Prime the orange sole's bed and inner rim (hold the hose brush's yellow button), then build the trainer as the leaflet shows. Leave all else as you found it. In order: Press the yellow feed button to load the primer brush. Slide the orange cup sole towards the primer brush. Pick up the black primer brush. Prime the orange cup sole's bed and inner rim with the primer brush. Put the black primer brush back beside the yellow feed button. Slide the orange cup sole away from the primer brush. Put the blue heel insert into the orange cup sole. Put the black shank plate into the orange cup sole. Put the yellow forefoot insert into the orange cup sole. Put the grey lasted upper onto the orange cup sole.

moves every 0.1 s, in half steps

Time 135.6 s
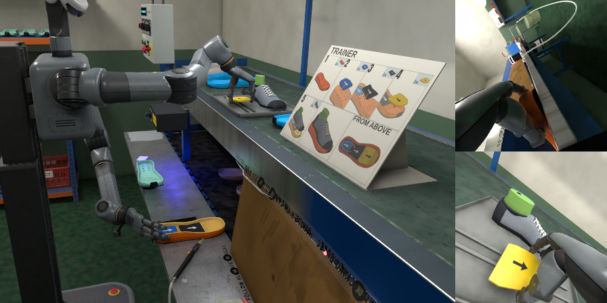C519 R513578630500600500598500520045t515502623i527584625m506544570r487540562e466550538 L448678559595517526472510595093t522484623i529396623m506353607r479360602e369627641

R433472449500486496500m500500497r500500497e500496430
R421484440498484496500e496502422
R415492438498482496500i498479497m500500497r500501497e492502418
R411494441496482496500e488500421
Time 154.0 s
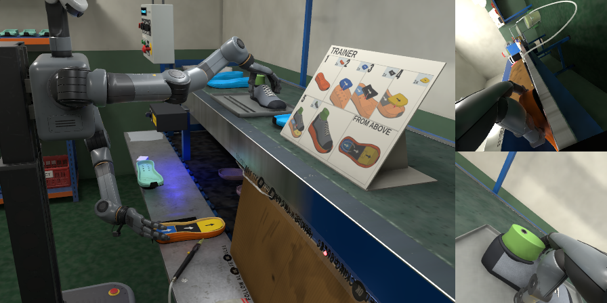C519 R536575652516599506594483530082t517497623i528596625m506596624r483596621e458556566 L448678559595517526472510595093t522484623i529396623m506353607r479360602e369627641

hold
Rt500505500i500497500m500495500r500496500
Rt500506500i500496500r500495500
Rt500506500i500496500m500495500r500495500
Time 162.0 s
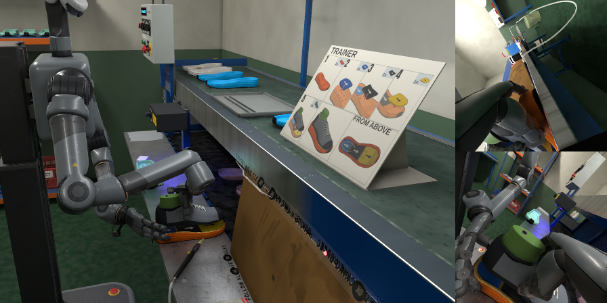C519 R463662561490599514468484593046t517512624i526574625m506575625r485577621e402615490 L448678559595517526472510595093t522484623i529396623m506353607r479360602e369627641

R498526502e493508510
R498524500
R500518498
R500514498
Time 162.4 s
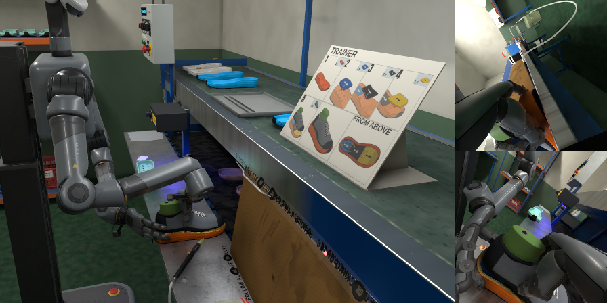C519 R463667561490599513469484594046t517512624i526574625m506575625r485577621e401616492 L448678559595517526472510595093t522484623i529396623m506353607r479360602e369626641

R500510500
R498510500
hold
R500510500
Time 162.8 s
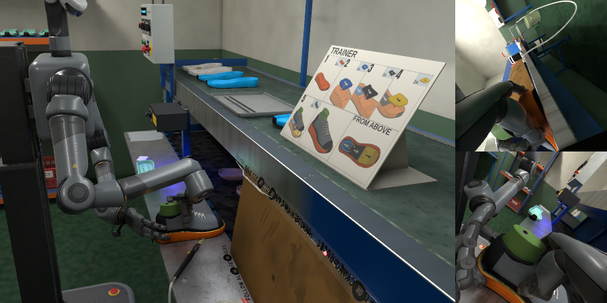C519 R463668561491599514468484594046t517512624i526574625m506575624r485577621e401616492 L448678559595517526472510595093t522484623i529396623m506353607r479360602e369626641

hold
hold
hold
R498514500t502523496i499488497m500493498r500498500 Lt502483498i499514503
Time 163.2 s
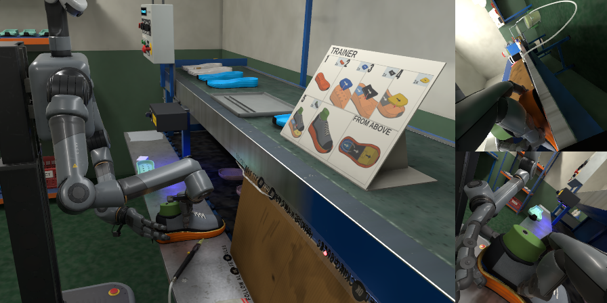C519 R463668561491599514468484593046t517512624i526574625m506575624r485577621e401616492 L448678559595517526472510595093t522484623i529396623m506353607r479360602e369626641

R498512500t499500500i500499500m500499500r500499500 Lt500499500i500501500
Rt500499500i500501500m500501500r500501500 Lt500501500i500499500
Rt500499500i500502500m500502500r500502500 Lt500501500i500499500
Ri500502500m500502500r500503500 Lt500501501
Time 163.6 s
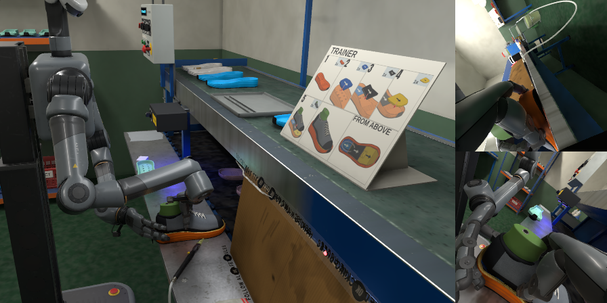C519 R463669561491599514468484593052t517508624i526576625m506576625r485578621e401616492 L448678559595517526472510595096t521486623i529392622m506353607r479360602e369627641

Rt500499500i500502500m500503500r500503500 Lt500502501i500499500m500502502r500502502
Rt500496500i501508500m500509500r499509500 Lt498520500m500516511r502514511
Rt500492500i501515500m500513500r499513500 Lt497522500i500501501m500524515r502522515
Rt500490500i502516500m500516500r499516500 L502500500i500503502m500525513r502516511
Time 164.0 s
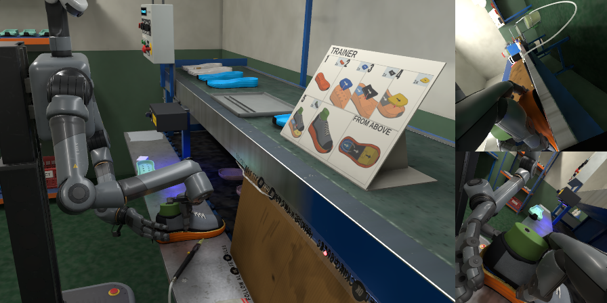C519 R463670561491599514468484594065t517504624i527586625m506586625r484588621e401617492 L448678558595517526472510596096t519503624i530390622m506368617r480373612e369627641

R500500500t500491500i501512500m500512500r499513500 Lt498509498i499505502m500521507r502517508
Rt500495500r499506500 Lt498505498m500515503r501512505
Rt500499500i500502500r500499500 L500500502i500503501m500509501r501509503
Rr500498500 Li500504501r500504501
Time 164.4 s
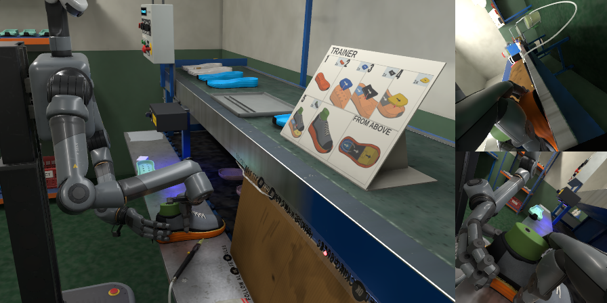C519 R463670561491599514468484594085t517495624i528598625m506597625r483599621e401617492 L448678558595517526472510596096t517511622i529393623m506390624r482391620e369627641

L502500500t500501500m500502500
R500498500 L502500498t500501500i500503501
L502498496m500501500
R500498500 L502498494i500501500
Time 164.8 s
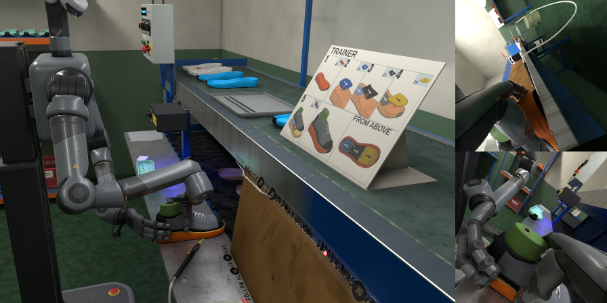C519 R463669561491599514468484594085t517496624i528598625m506597625r483598621e401616492 L448678558595517526472510596096t517513622i529396624m506392624r482392621e369627641

R500498500 L504498492r500501500
R502488500 L493498490i500498500
R502470496 L473494487
R504450494 L455492486i500498500
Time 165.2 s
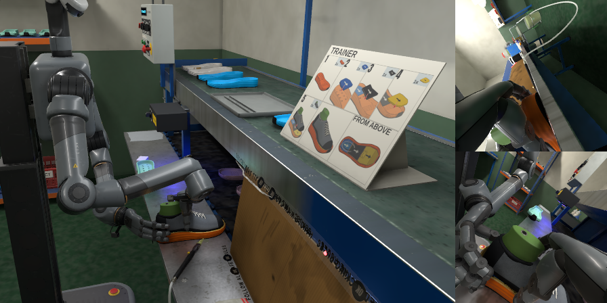C519 R463666561491599514468484594085t517496624i528598625m506597625r483598621e401616492 L446678556595517526472510596096t517513622i529394624m506393624r482393621e368627639

R503438490 L445488485
R507430480 L437484487
R506428468 L432478496
R505430450 L429470512
